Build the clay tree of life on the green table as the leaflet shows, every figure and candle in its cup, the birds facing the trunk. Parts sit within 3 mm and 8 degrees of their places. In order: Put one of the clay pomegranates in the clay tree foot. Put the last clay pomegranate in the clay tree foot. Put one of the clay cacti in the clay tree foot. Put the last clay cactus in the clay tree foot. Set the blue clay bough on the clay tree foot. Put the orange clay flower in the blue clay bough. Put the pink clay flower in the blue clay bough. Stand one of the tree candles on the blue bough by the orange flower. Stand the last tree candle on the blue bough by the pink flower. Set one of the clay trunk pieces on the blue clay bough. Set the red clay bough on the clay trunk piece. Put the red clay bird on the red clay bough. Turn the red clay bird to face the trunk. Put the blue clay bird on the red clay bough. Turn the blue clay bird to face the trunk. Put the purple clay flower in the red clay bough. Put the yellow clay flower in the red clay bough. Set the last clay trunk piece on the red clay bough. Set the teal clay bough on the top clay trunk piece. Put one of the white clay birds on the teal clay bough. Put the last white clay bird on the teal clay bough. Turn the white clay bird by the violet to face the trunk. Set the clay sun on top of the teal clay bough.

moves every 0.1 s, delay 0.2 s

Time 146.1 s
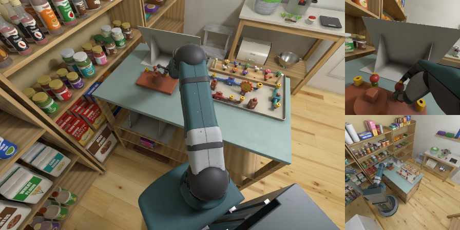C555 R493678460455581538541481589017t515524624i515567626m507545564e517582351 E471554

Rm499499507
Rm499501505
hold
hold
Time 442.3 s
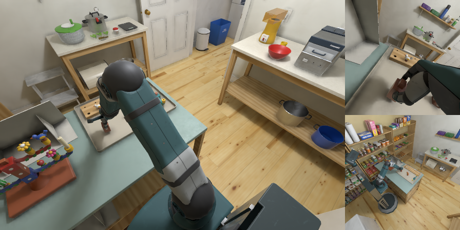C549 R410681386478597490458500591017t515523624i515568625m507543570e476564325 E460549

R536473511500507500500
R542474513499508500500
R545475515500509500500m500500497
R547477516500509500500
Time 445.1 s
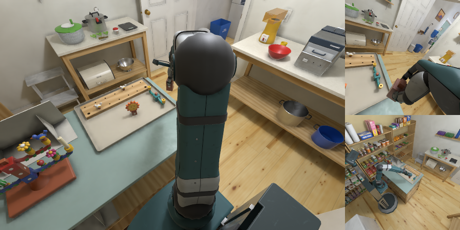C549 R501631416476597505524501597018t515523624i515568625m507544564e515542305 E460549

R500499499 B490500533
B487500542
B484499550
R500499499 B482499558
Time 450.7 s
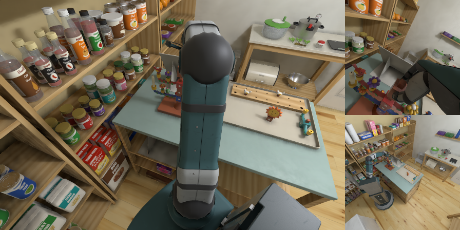C549 R516622432476597508536501593018t515523625i515568625m507544564e518546315 E460549

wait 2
R500500499
hold
R500500500
hold
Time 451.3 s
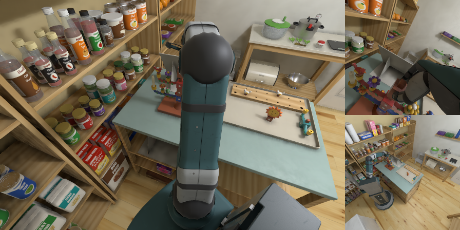C549 R516622432476597509536501593018t515523625i515568625m507544564e519546315 E460549

hold
R499502499499500500500
R499504498t502508498
R500506499499500500500
R500506500
R501505501
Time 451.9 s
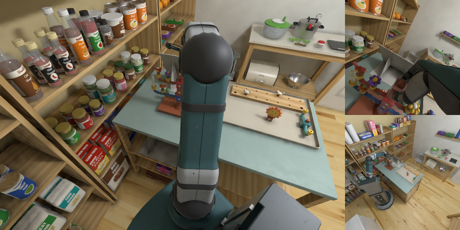C549 R515623432476597508536502593018t515523625i515568625m507544564e518546316 E460549

R501505502500501500500
R501504501
R501503500
R500503500500500500500
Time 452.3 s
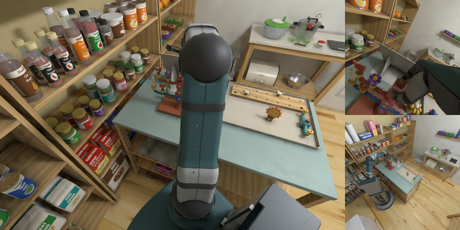C549 R516626432475597507536502593018t516523624i515568625m507544564e519547317 E460549

R500502500
R500501500
hold
hold
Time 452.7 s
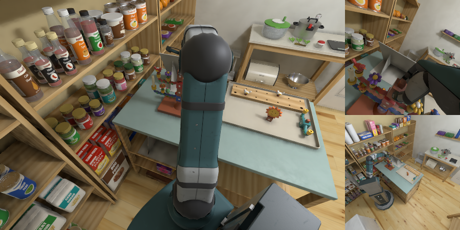C549 R516627433475597507536502593018t516523624i515568625m507544564e519547317 E460549

R500503500
R500507500
R500507500
R500504500
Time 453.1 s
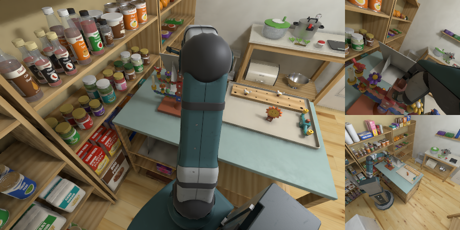C549 R516628433475597507536502593018t516523624i515568625m507544564e519547318 E460549

R500502500
hold
Rt500508499
hold
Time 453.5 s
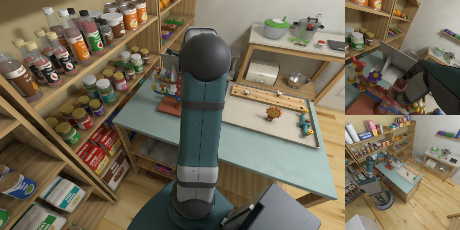C549 R516630433475597507536502593018t516523624i515568625m507544564e519547318 E460549

hold
Rt500504499i500497499
Rt500500499i500501500
Rt500498500i500502500
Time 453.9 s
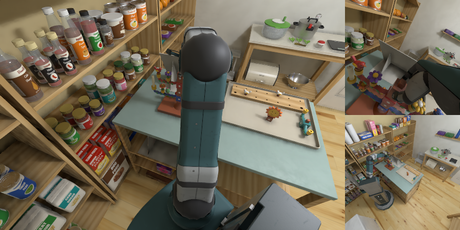C549 R516630433475597507536502593018t516523625i515568625m507544564e519547318 E460549

Rt500496500i500504500
Rt500490500i500511500m500499503
Rt500489500i500511500m500500506
Rt499493500m500500506
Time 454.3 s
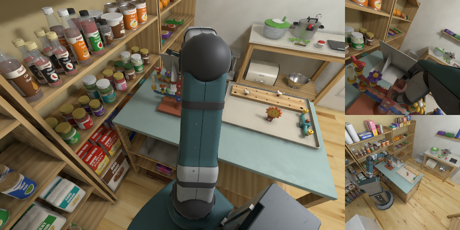C549 R516630433475597507536502593022t516520624i515571625m507544564e519547318 E460549

Rm500500506
Rm500500505
hold
R500495500m500500502
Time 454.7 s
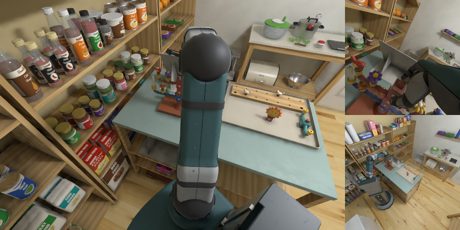C549 R516630433475597507536502593035t515512624i515581625m507544571e519547318 E460549

R500486499
R502476499
R506468497500502500500m500500501
R517472492501505501500
